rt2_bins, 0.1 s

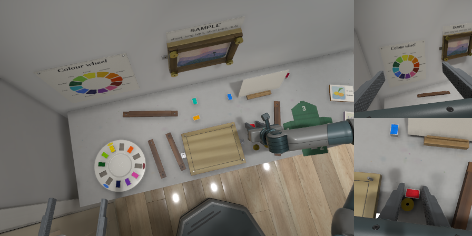R 503 -410 822, 42 -17 -89, -38 -92 0, 38. L 565 263 1270, 81 -55 -21, -55 -83 6, 128. Base. Camera 465 19 2000, 20 -13 -97, -54 -84 0

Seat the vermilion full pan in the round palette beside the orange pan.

0 128 128 128 128 127 128 179 128 128 128 128 128 128 0 128 128 128
